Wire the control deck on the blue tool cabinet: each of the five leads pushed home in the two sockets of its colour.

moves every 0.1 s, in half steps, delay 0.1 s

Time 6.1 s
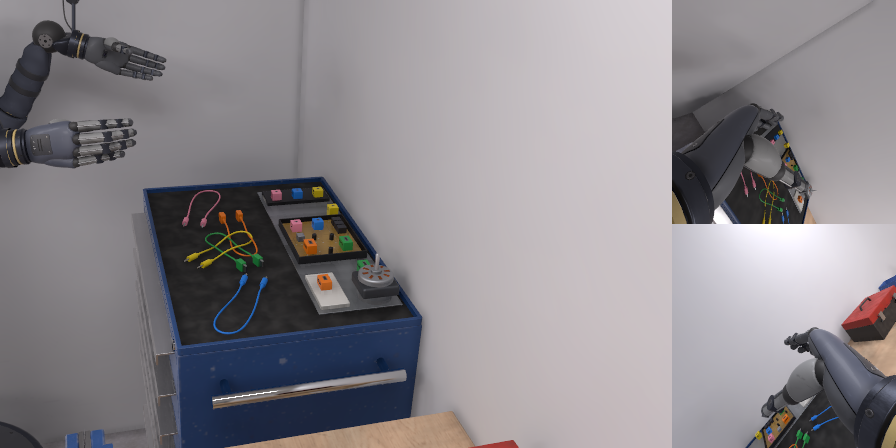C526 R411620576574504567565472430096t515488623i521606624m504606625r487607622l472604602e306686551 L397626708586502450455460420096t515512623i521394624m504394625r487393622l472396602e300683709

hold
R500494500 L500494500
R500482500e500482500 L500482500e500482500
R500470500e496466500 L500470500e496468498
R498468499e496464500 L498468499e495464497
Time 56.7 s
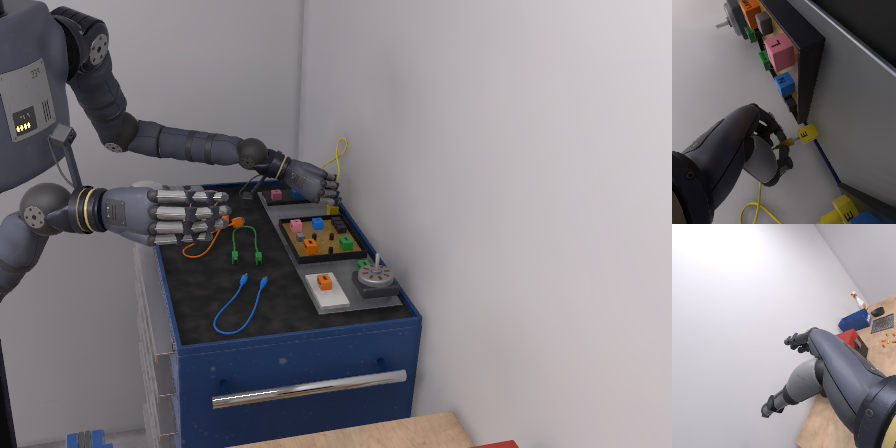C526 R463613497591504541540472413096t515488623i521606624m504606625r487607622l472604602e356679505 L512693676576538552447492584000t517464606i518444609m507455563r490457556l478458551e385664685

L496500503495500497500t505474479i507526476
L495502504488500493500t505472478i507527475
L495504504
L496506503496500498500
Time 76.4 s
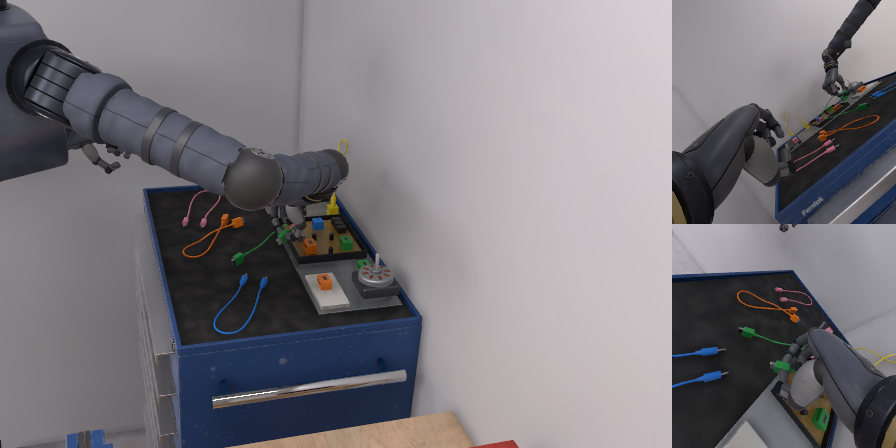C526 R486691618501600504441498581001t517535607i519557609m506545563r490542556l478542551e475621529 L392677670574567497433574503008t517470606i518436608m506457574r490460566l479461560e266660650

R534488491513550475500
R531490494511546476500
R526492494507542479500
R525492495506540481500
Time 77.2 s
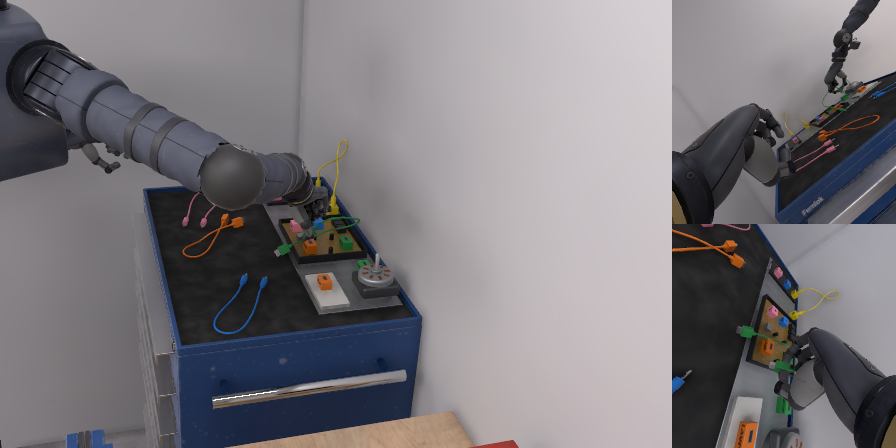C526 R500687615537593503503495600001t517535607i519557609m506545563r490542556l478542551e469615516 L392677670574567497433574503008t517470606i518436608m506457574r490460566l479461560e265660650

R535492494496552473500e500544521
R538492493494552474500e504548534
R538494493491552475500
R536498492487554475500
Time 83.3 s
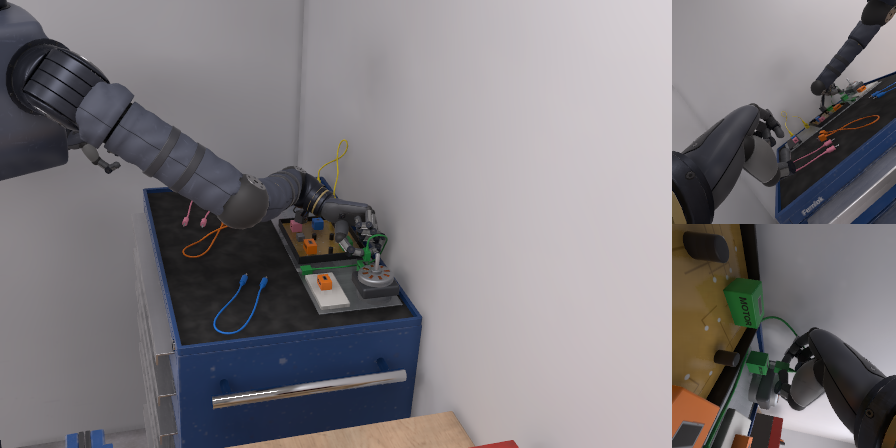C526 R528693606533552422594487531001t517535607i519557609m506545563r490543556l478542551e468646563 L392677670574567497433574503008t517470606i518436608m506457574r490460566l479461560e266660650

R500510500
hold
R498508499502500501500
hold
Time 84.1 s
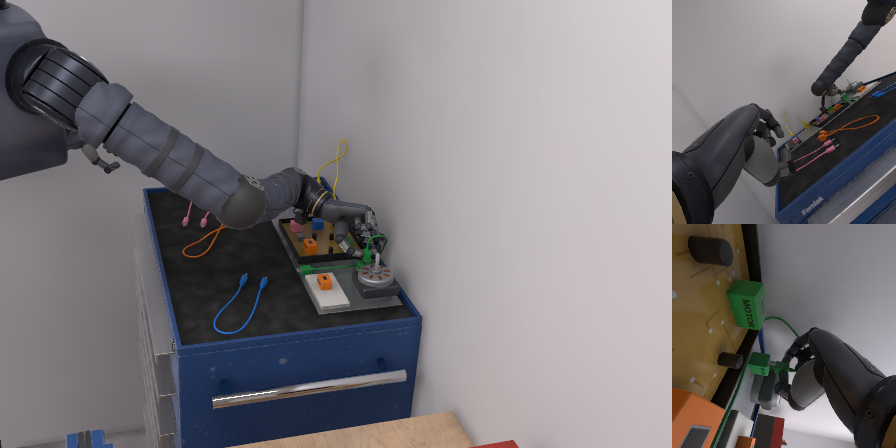C526 R528694607534553422594486531001t517535607i518557610m506545563r490543556l478542551e468646563 L392677670574567497433574503008t517470606i518436608m506457574r490460566l479461560e266660650

R500502500
R499502502
hold
R501502503
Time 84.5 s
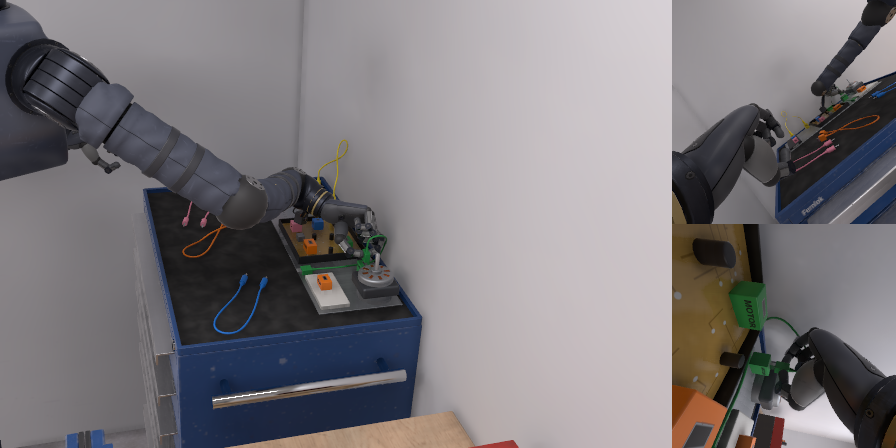C526 R528694607534553422594486531001t517535607i518557610m506545563r490543556l478542551e468646563 L392677670574567497433574503008t517470606i518436608m506457574r490460566l479461560e266660650

hold
R500504500
R501506498
hold
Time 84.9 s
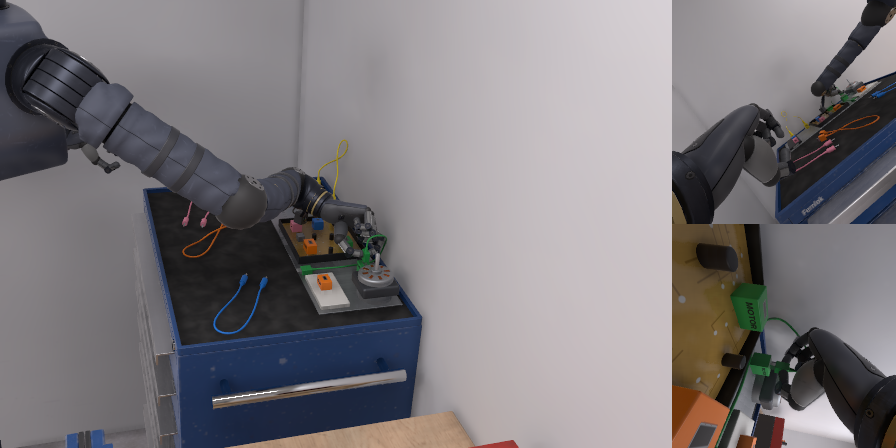C526 R528694607534553422594486531001t517535607i518557610m506545563r490543556l478542551e467646563 L392677670574567497433574503008t517470606i518436608m506457574r490460566l479461560e266660650

hold
hold
hold
hold
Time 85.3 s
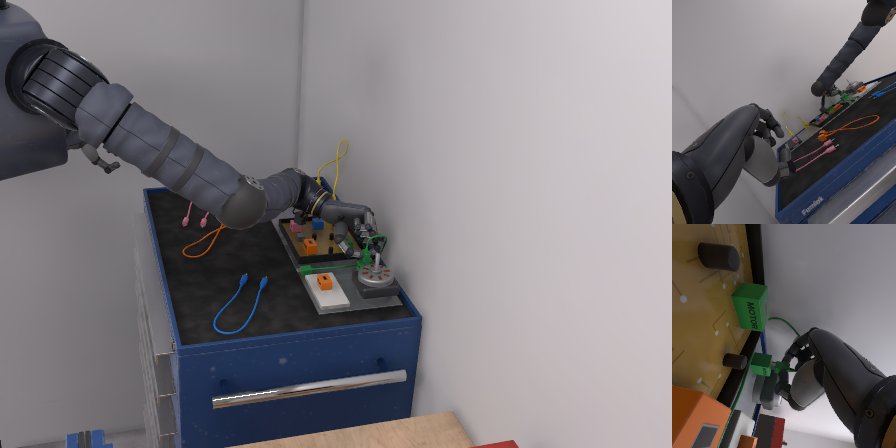C526 R528695607534553422594486531001t516535607i518557610m506545563r490543556l478542551e467647563 L392677670574567497433574503008t517470606i518436608m506457574r490460566l479461560e266660650

hold
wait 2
R500508500498500499500t505529479i507473476
R498512499499500497500t505530477i507472474
R498514499t506530477i507471474
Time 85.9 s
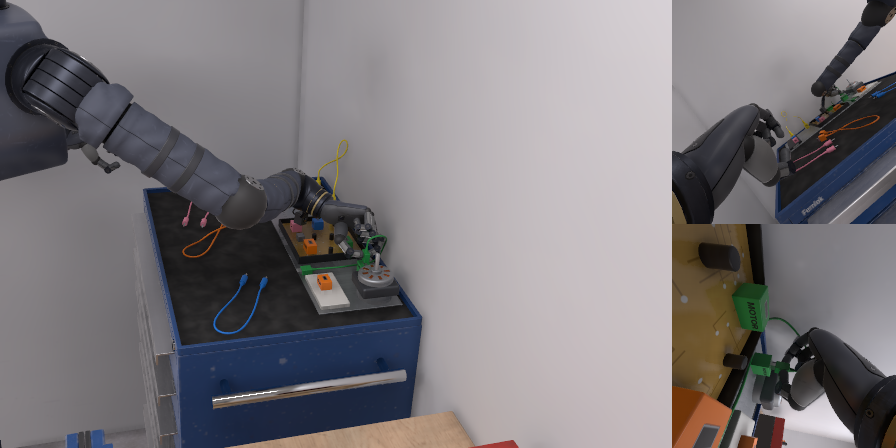C526 R528695607534553422594486531001t516535607i518557610m506545563r490543556l478542551e467647564 L392677670574567497433574503008t517470606i518436608m506457574r490460566l479461560e266660650

R498516499501500498500i508470473
R498518499
R498520499t508527479i508469472
hold
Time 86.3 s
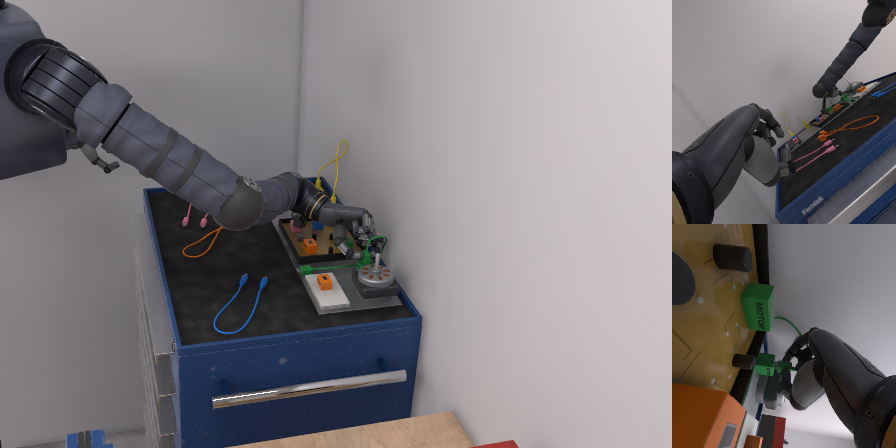C526 R527696607535553422594484531000t513538605i518559610m506545563r490543556l478542551e467648564 L391677670574567497433574504008t517470606i518436608m506457574r490460566l479461560e266660650

R500514500
hold
hold
hold
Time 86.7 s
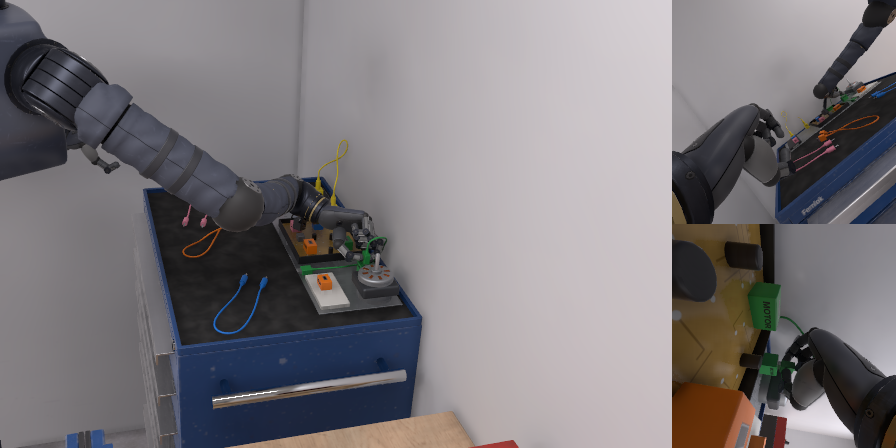C526 R527697607535553422594484531000t514538605i518559610m506545563r490543556l478542551e466648564 L392677670574567497433574503008t517470606i518436608m506457574r490460566l479461560e266660650

hold
hold
hold
Rt509526481
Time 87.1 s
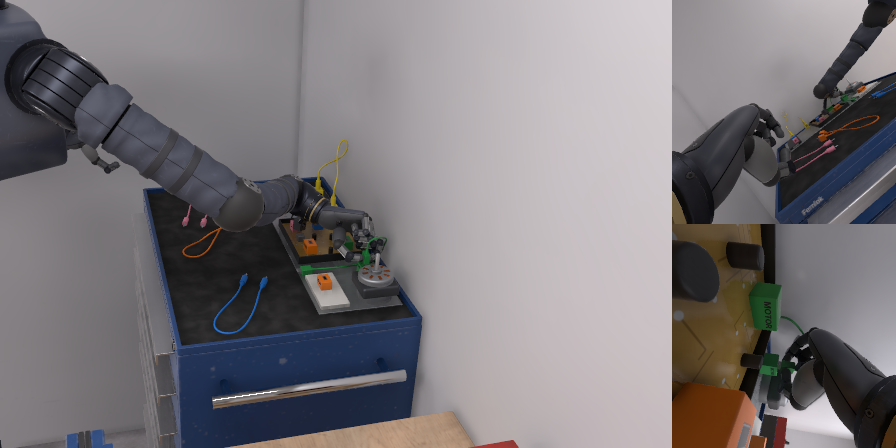C526 R527697607535553422594484531000t514538605i518559610m506545563r490543556l478542551e466648564 L392677670574567497433574503008t517470606i518436608m506457574r490460566l479461560e266660650

hold
Rt506517490i505478485
R500506500t501503498i501495498
R500504500t499499500i500501500
R498502499t499498500i500503500
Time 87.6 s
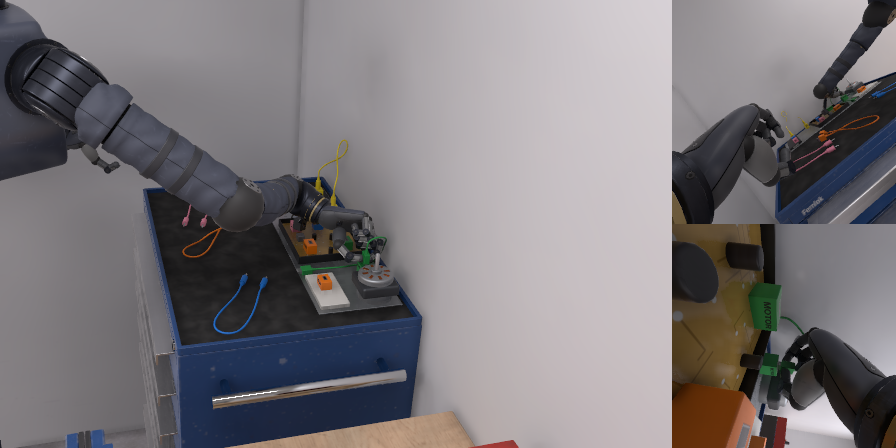C526 R527697607535553422594484531000t515537606i518559610m506545563r490543556l478542551e466648564 L392677670574567497433574503008t517470606i518436608m506457574r490460566l479461560e266660650

Rt500496500i500504500
R501498498t500494500i499506499m500499502r500499501l500499501
R501492498497500501500t502496500i499503498m500499505r500500503l500500503
R501484498494502503500t503498501i500501498m500498507r500499504l500499504
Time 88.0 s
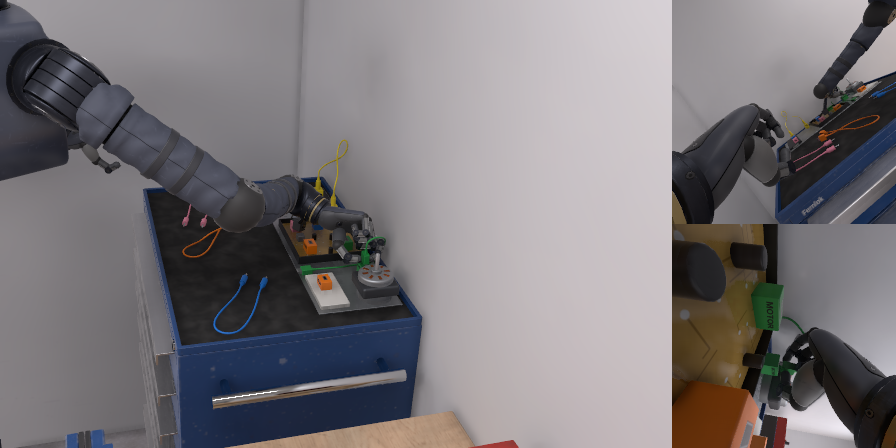C526 R527698607535553422594484531006t514533605i518564610m506545563r490543556l478542551e466648563 L392677670574567497433574503008t517470606i518436608m506457574r490460566l479461560e266660650

R504476497491504509500m500499507r500497504l501497504
R505474498490504510500i500499500m500500506r500498505l501498505
R504478497491502509500i500499500r500499505
R501488498t501500500r500501503
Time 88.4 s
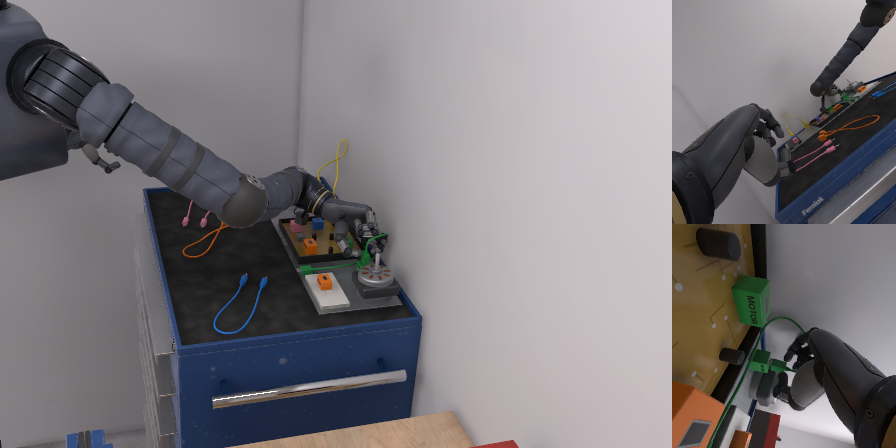C526 R528693606530549418595491530008t517531606i518564608m506543572r490540562l478539556e468646564 L392677670574567497433574503008t517470606i518436608m506457574r490460566l479461560e266660650

Rm500500501r500500502l501500502
hold
Rr500500501
Rt500504500i501494499
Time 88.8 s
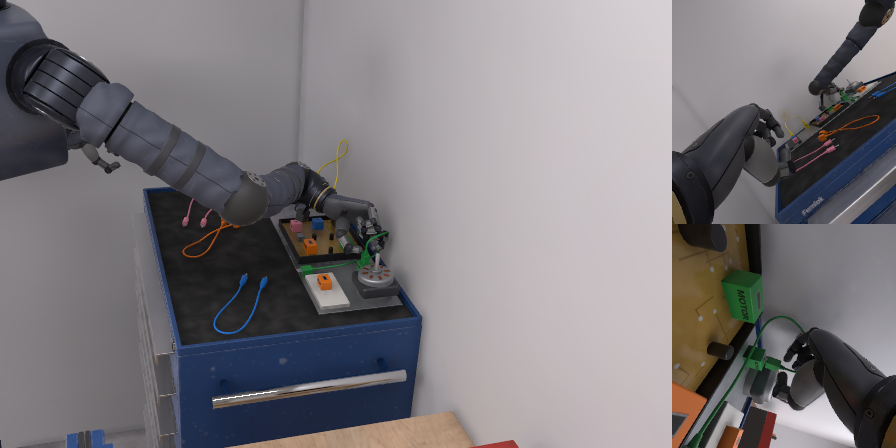C526 R528691606529548417595493530008t517531606i518564608m506543574r490540566l479539560e468645565 L392677670574567497433574503008t517470606i518436608m506457574r490460566l479461560e266660650

hold
Rt500504500i501495500
Ri500497500
hold
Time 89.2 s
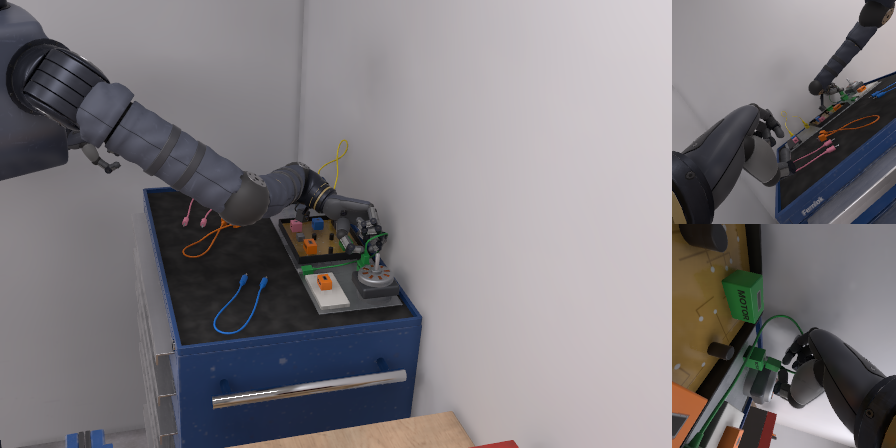C526 R528691606529548417595493530001t518535606i519558608m506543574r490540566l479539560e468645564 L392677670574567497433574503008t517470606i518436608m506457574r490460566l479461560e266660650

Rt500502500
Rt500499499i500498499
Rt501503498i501495498m500500498r500500498l500500498
Rt501506496i502492496m500500497r500500497l500500497
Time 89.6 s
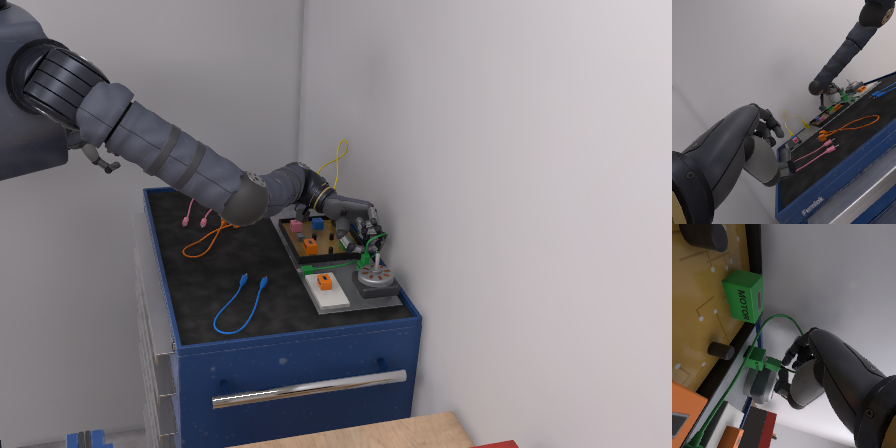C526 R528691606529548417595493530000t517536606i519556607m506543574r490540566l479539560e468645564 L392677670574567497433574503008t517470606i518436608m506457574r490460566l479461560e266660650

Rt501508496i502492496m500500497r500500497l501500497
R500502500t500501501i499503501m500500502r500500502l500500502
R500506500i499503501r500500502l500500502
R500510500t499500502i498503501r500500502
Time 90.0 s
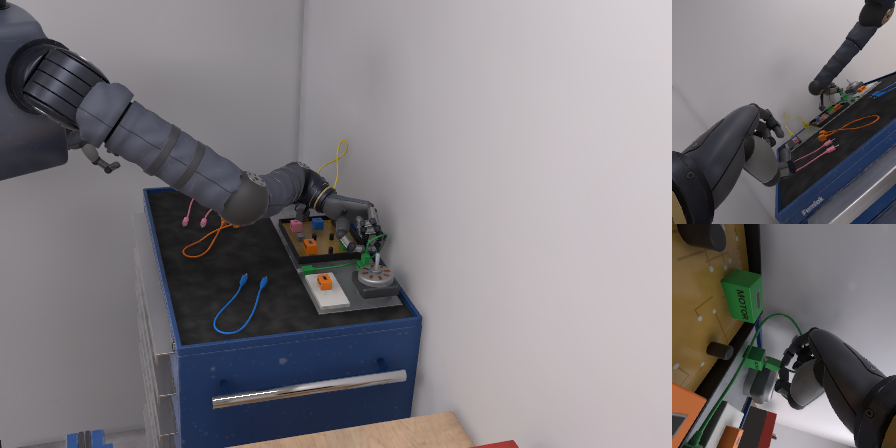C526 R528691606529548417595493530000t518538605i519555607m506543572r490540565l479539559e468645565 L392677670574567497433574503008t517470606i518436608m506457574r490460566l479461560e266660650

R498512499r500500501
R498514499t501499502i499502501
R498518499
R498520499t502498501
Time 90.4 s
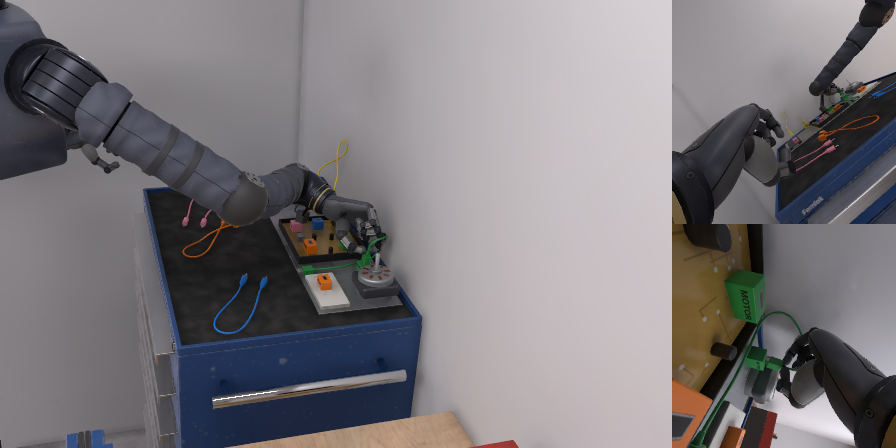C526 R528692605529548417595492530000t516539606i518558608m507543574r490540566l479539559e468646565 L391677670574567497433574503008t517470606i518436608m506457574r490460566l479461560e266660650

R497522501t503497501
R497524501t501499500i500497500
Rt500501499i500498499
Rt500506497i501495497m500500499r500500499
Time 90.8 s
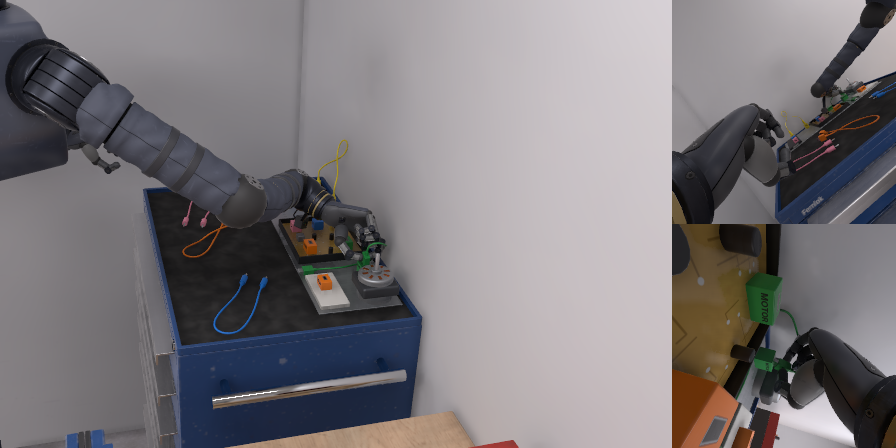C526 R527696605529548417595493530001t518536608i518560609m507543574r490540566l479539559e467647565 L392677670574567497433574503008t517470606i518436608m506457574r490460566l479461560e266660650

Rt501509495i502492495m500500497r500500497l501500498
Rt501511494i502490494
Rm500500497r500500497l501500497
Rm500500497r500500497
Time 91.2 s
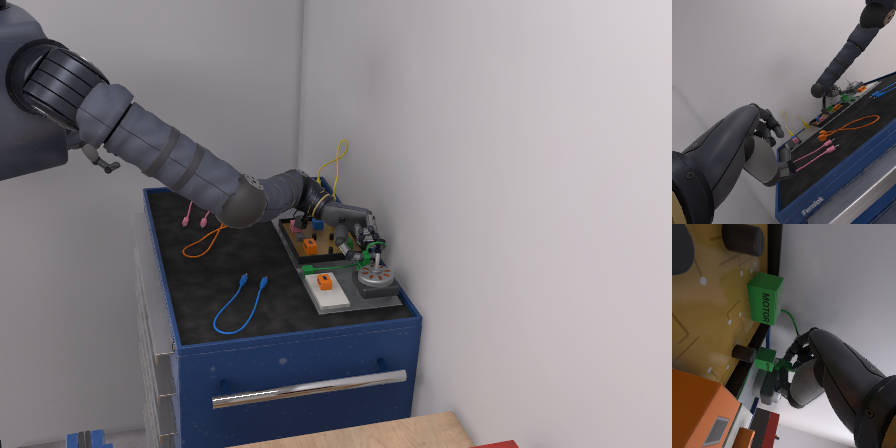C526 R527695605529548417595493530000t518537607i518560609m507543571r490540563l479539557e467647565 L392677670574567497433574503008t517470606i518436608m506457574r490460566l479461560e266660650

Rm500500497l501500498
Rm500500497r500500497l500500498
hold
Rm500500497r500501497l500500498
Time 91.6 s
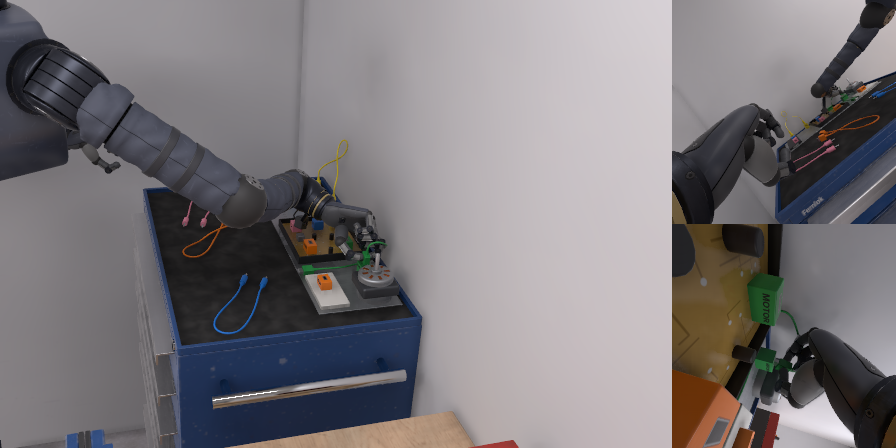C526 R527695605529548417595493530000t517537607i518560609m507543567r490540560l479539555e467647565 L392677670574567497433574503008t517470606i518436608m506457574r490460566l479461560e266660650

hold
Rm500500497r500501498l500501498
hold
hold
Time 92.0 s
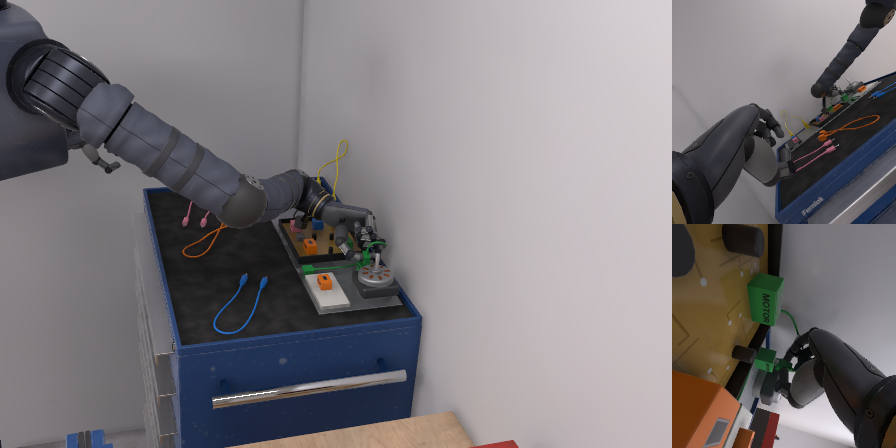C526 R527695605529548417595493530000t517537607i518560609m507543564r490541557l479540552e467647565 L392677670574567497433574503008t517470606i518436608m506457574r490460566l479461560e266660650

Rm500502499r499501499l500501499
hold
R501500503
R500502504502500501500r500502499l500501499
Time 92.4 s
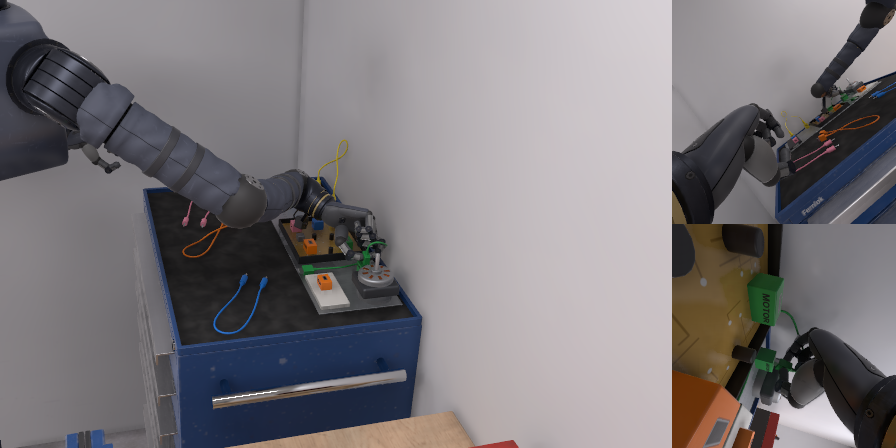C526 R527695605529548417595493530000t517537607i518560609m507545563r490542556l478541551e467647565 L392677670574567497433574503008t517470606i518436608m506457574r490460566l479461560e266660650

R499502506
R499504506502500501500
R499504506502500501500
R497504505502500501500
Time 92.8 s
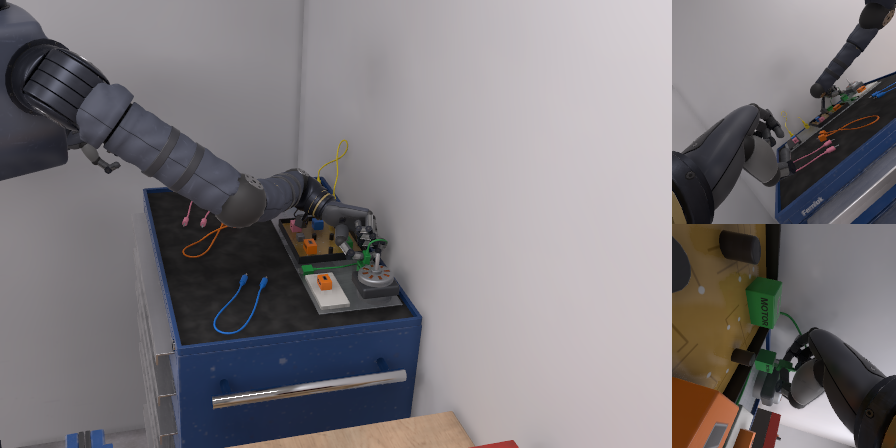C526 R527696606529549418595493530000t516537607i518560609m507545563r490543556l478542550e467647566 L392677670574567497433574504008t517470606i518436608m506457574r490460566l479461560e266660650

hold
hold
hold
hold
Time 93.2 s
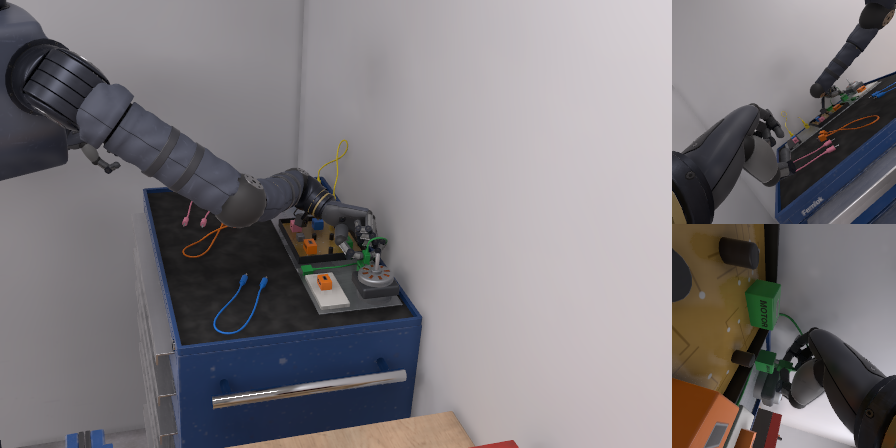C526 R527696606529550418595493529000t516537607i518560609m507545563r490543556l478542550e467647566 L392677670574567497433574503008t517470606i518436608m506457574r490460566l479461560e266660650

hold
hold
R500502500t501506497i501494497
Rt500501500i500499500
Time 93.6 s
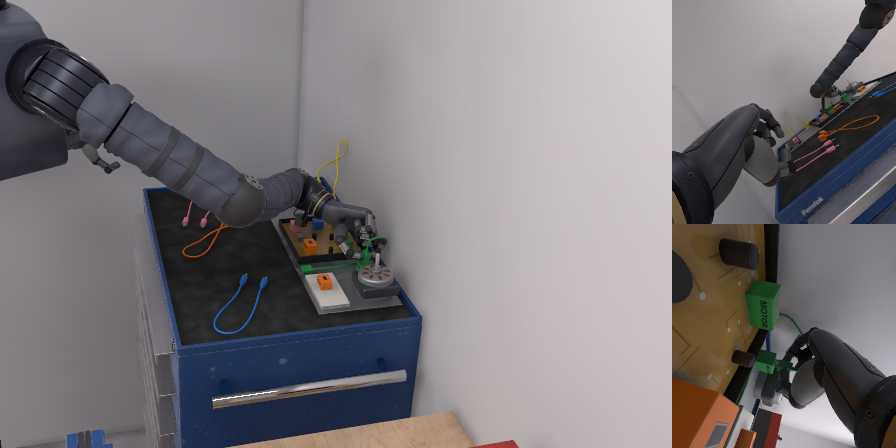C526 R527696607529550418595493529000t516537607i518560609m507545563r490543556l478542550e467647566 L392677670574567497433574503008t517470606i518436608m506457574r490460566l479461560e266660650

Rt500499500i500501500
R501500498t500497500i500503500
R502494496493500505500t500496501i499503500
R504488497485500508500e509488514
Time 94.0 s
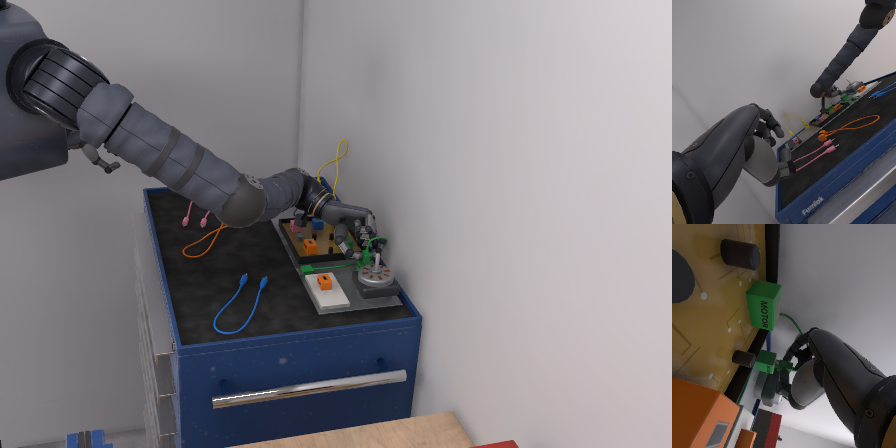C526 R527696606529549418595494530004t516535607i518562609m507545563r490543556l478542550e467647566 L392677670574567497433574503008t517470606i518436608m506457574r490460566l479461560e266660650

R503486499481500510500t501498499i500501499m500499504r500499502l500499501
R504486497483502511500t501498499i500500499m500499506r500498506l501498505
R503492499490502506500t501498499i500499499m500500506r500498504l501499504
Rt501499500m500500506r500498506l501499506
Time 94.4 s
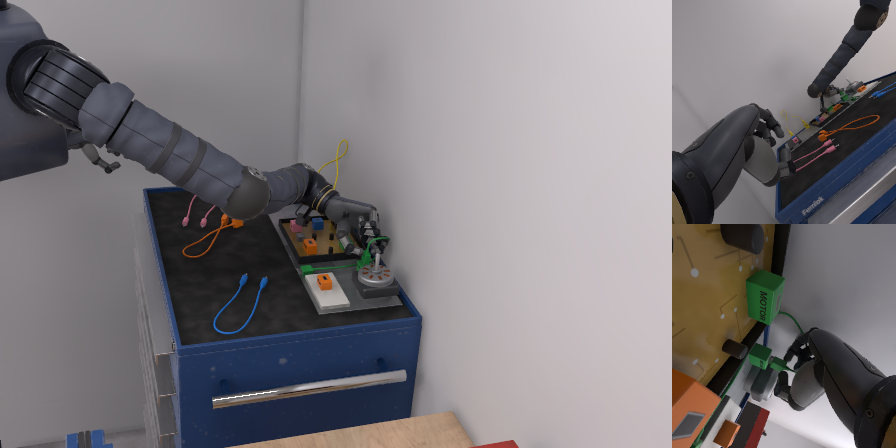C526 R528693606525541412596505529007t516532606i518563608m507544567r490542559l478540554e468645569 L392677670574567497433574503008t517470606i518436608m506457574r490460566l479461560e265660650

Rm500499505r500499505
Rl500499504
Rr500500502
Rt500503500i500496500m499500501r500500501
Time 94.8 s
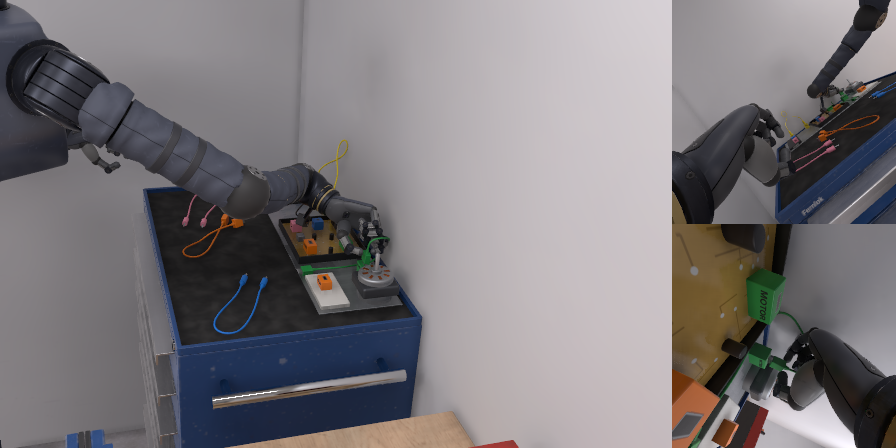C526 R528693606525540412596505529007t517532606i518563608m507543573r490540565l478539559e468645570 L392677670574567497433574503008t517470606i518436608m506457574r490460566l479461560e266660650

Rt501505500i501495500r500500501
Rt500504500i500495500m500500501
Ri501495500
Rt500500498i500497498
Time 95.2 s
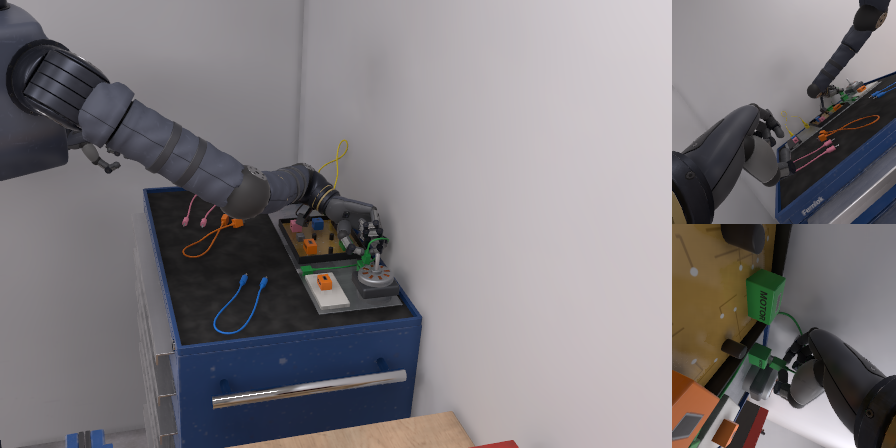C526 R528693606525540412596505529001t517535607i518559609m506543574r490540566l478539559e468645570 L392677670574567497433574503008t517470606i518436608m506457574r490460566l479461560e266660650

Rt501505497i502493496m500500498r500500497l501501498
Rt501509495i502490494m500500497
Rm500500497r500500497l501501497
Rt501509496m500500497r500500497
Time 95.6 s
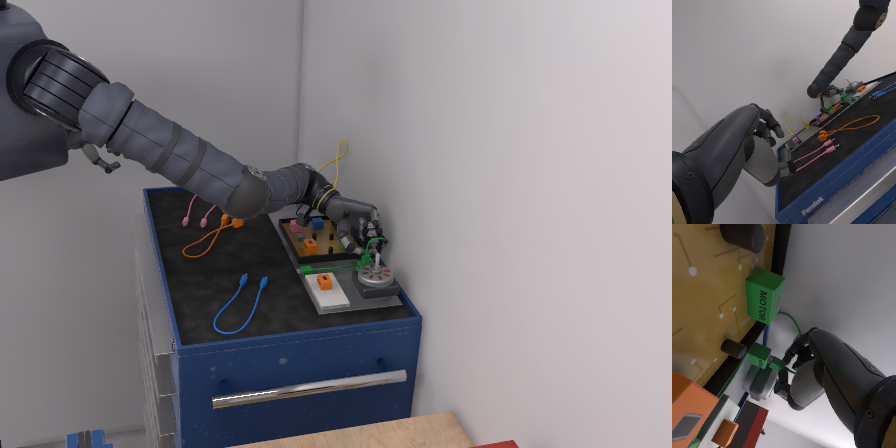C526 R528692606525540412596505529000t518535606i519557608m506543572r490540563l479540558e468645570 L392677670574567497433574503008t517470606i518436608m506457574r490460566l479461560e266660650

Rm500500497l500500498
Rm500500497r500500497l500500498
Rt501511494i502489493m500500497l500500498
Rt503520488i504481487m500500497r500501497l500501498
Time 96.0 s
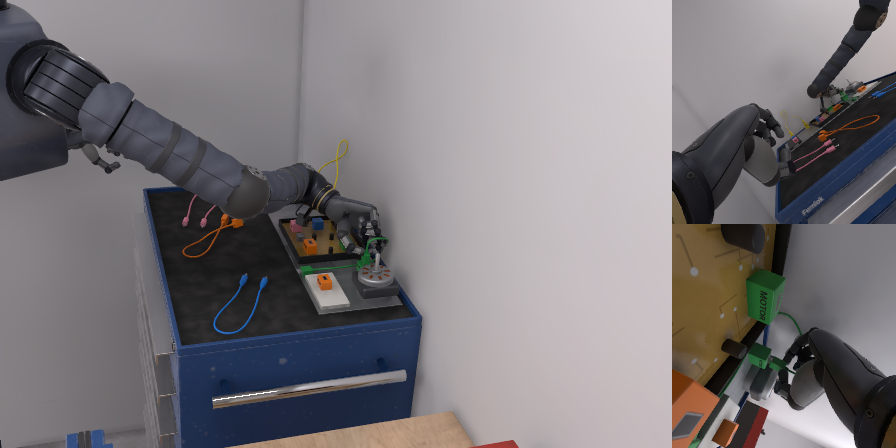C526 R528693606525540412596505529000t517535606i518557608m507543568r490540560l479540555e468645570 L392677670574567497433574503008t517470606i518436608m506457574r490460566l479461560e266660650

Rt504528480i506474479l500501498
R499500502t505528479i507474478m500501498r500501498l500501498
R501500503t505529478i507473477m500501498r500501498l500501498
R501504503m500501498
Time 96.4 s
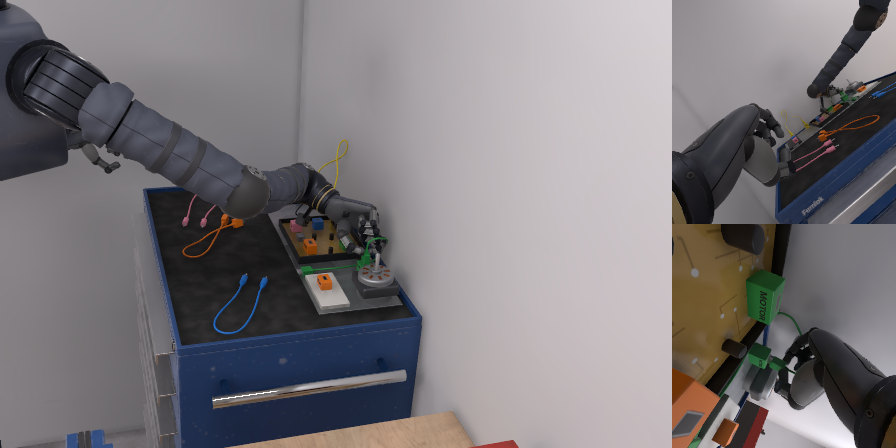C526 R528692606525540412596505529000t517536606i518557608m507544565r490541557l478541552e468645570 L392677670574567497433574503008t517470606i518436608m506457574r490460566l479461560e266660650

R500506500r499501499
R500510500
R500512500
R497514501500500500500
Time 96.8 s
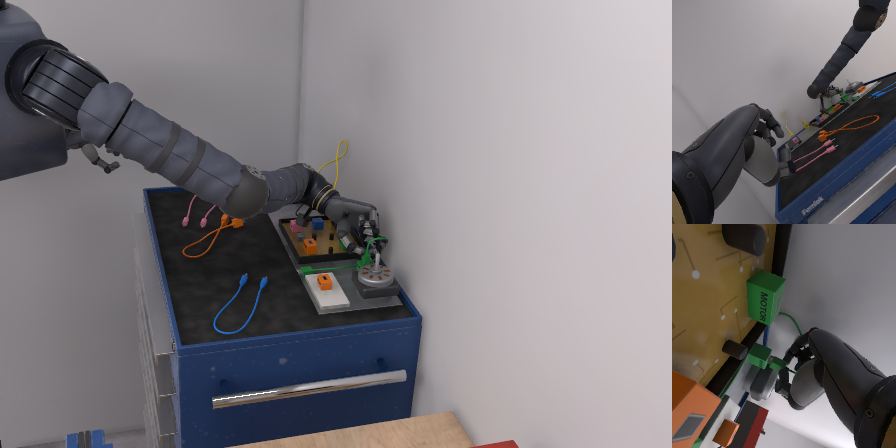C526 R528693606525540412596504529000t517536606i518558609m507545563r490542556l478542551e468645570 L392677670574567497433574504008t517470606i518436608m506457574r490460566l479461560e266660650

R497516501
R497518501
hold
R499516502
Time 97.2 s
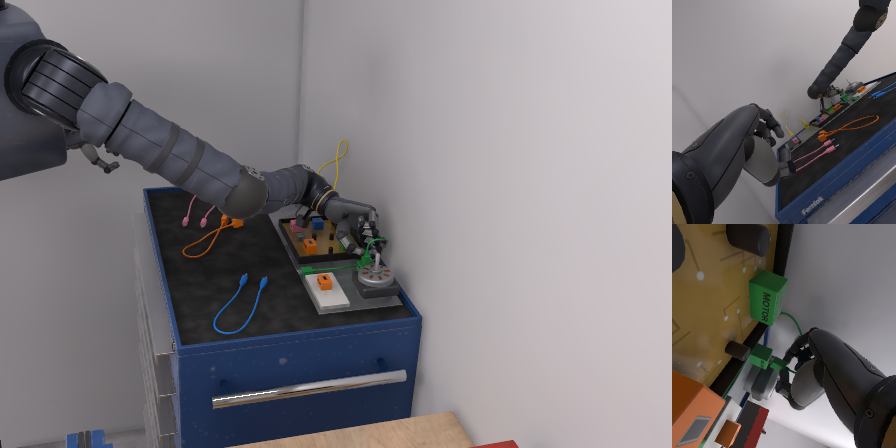C526 R527693606525540412596504529000t516537606i518558609m507545563r490542556l478542551e467645570 L391677670574567497433574504008t517470606i518436608m506457574r490460566l479461560e266660650

Ri508471475r500501499
hold
hold
hold
hold
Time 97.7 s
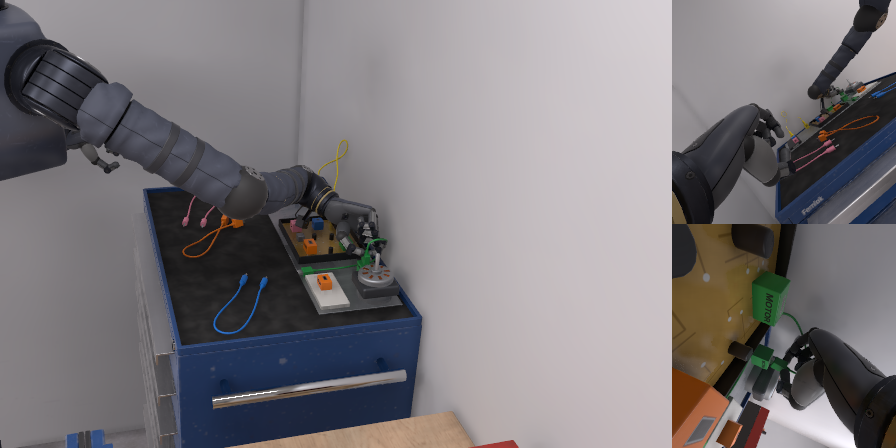C526 R527694606525540412596504529000t515537606i518558609m507545563r490543556l478542551e467645570 L391677670574567497433574504008t517470606i518436608m506457574r490460566l479461560e266660650

hold
R499508502t507527479i507472477m500501499
R499504502t506524483i506475481l500500499
R501504503t505520487i505478485
R500504504t504516490i504482488m500500499
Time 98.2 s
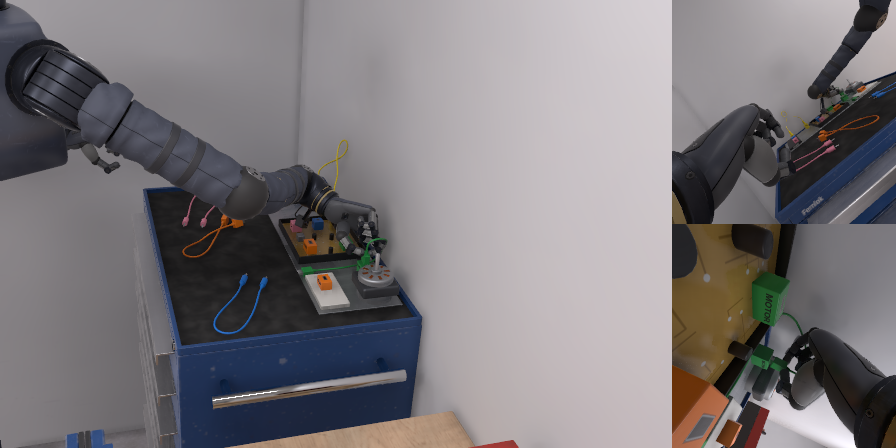C526 R527693606525540412596504529000t515536606i518558609m507545562r490543555l478542551e467645570 L392677670574567497433574503008t517470606i518436608m506457574r490460566l479461560e266660650

R497504505t504513493i503485491
R496504507t504512493i503486492
Rt503511494i502487493m500500501
Rt503510495i503488494l501500501
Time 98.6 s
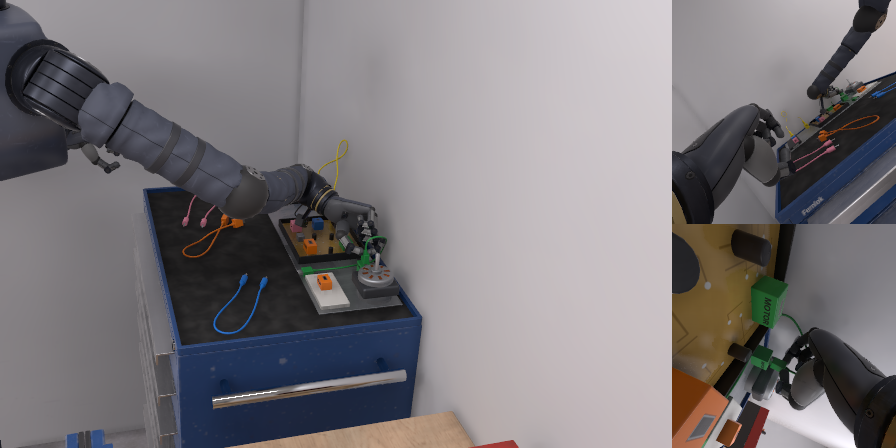C526 R527693607525540412596504529001t516536606i518558609m507545562r490543555l478542550e467645571 L392677670574567497433574504008t517470606i518436608m506457574r490460566l479461560e266660650

Ri502489494
Rt503509496
Rt502509496
Ri502490494
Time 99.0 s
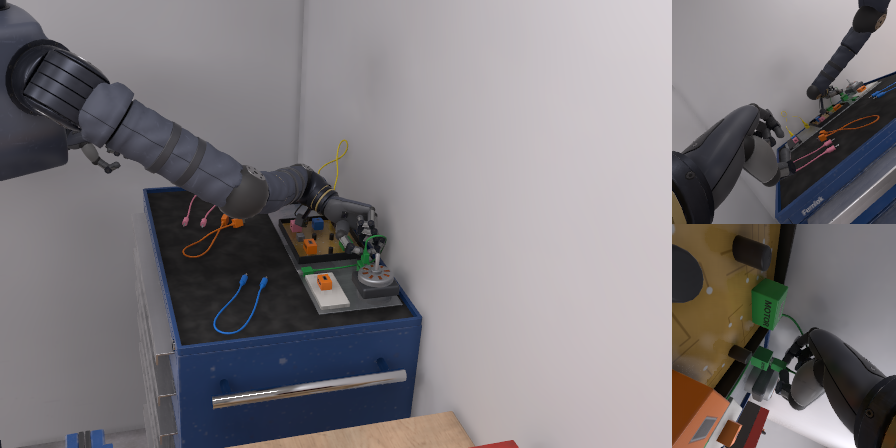C526 R527693607525540412596504529001t516535607i518557610m507545563r490543556l478542551e467645571 L392677670574567497433574503008t517470606i518436608m506457574r490460566l479461560e266660650

R500504500t503511494i503488493r500500501
Rt504520488i505480486m500499502r500499502l501499501
Rt506528479i506473477
R496510498500500500500t506529477i504471474m500500501r500500499
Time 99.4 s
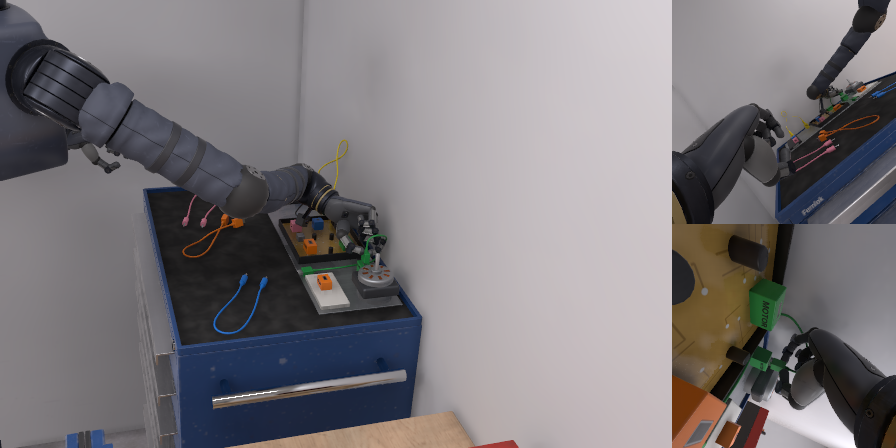C526 R527693607525540412596504529000t515536606i520558610m507545564r490542557l478541552e467645571 L392677670574567497433574503008t517470606i518436608m506457574r490460566l479461560e266660650

R496512498m500500499r500501499
R496514498l500501499
R496518498500500500500m500500499
Rt507528478r500500499
